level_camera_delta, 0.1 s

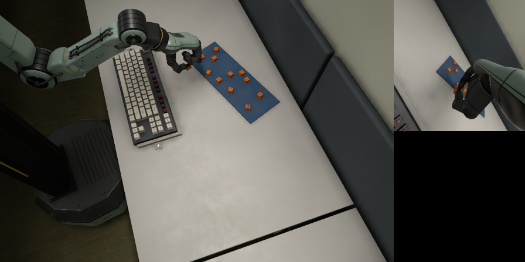R -67 755 604, 17 97 -19, 79 -2 61, 1, tips 23 41 128, 25 69 131, 8 53 78, -13 50 69. Camera 1620, -5 90 44, 100 5 0

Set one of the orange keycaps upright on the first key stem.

R446502528499518501499t501504498i500497498m500499501r500500501
